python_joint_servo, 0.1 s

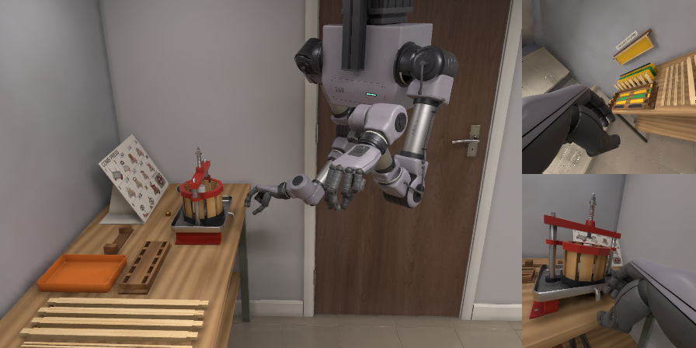R joints -37 -6 91 -91 -57 151, 237 -349 93, 51 -35 -79, -2 -92 39, 31, tips 15 24 124, 22 70 126, 5 70 125, -11 40 66, -27 38 60. L joints 15 2 132 -1 -92 -1, 508 288 410, 29 6 -95, -96 0 -29, 22, tips 15 -28 124, 22 -66 126, 5 -65 125, -11 -40 66, -27 -37 60. Torso joints 785. Base. Camera 1197 835 815, -61 -71 -36, -75 66 -3
right.servo_j([-0.642, -0.112, 1.580, -1.584, -0.988, 2.631])
right.gripper.move(0.031)
right.move_thumb(0.015, 0.024, 0.124)
right.move_index(0.022, 0.070, 0.126)
right.move_middle(0.005, 0.070, 0.125)
right.move_ring(-0.011, 0.040, 0.066)
right.move_little(-0.027, 0.038, 0.060)
left.servo_j([0.258, 0.036, 2.299, -0.021, -1.612, -0.021])
left.gripper.move(0.022)
left.move_thumb(0.015, -0.028, 0.124)
left.move_index(0.022, -0.066, 0.126)
left.move_middle(0.005, -0.065, 0.125)
left.move_ring(-0.011, -0.040, 0.066)
left.move_little(-0.027, -0.037, 0.060)
torso.move(0.785)
base.move(0.000, 0.000, 0.000)

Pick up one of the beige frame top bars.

right.servo_j([-0.638, -0.112, 1.579, -1.582, -0.989, 2.628])
right.move_thumb(0.015, 0.023, 0.124)
right.move_index(0.023, 0.070, 0.125)
left.servo_j([0.261, 0.037, 2.297, -0.020, -1.612, -0.020])
base.move(0.052, 0.020, -0.002)
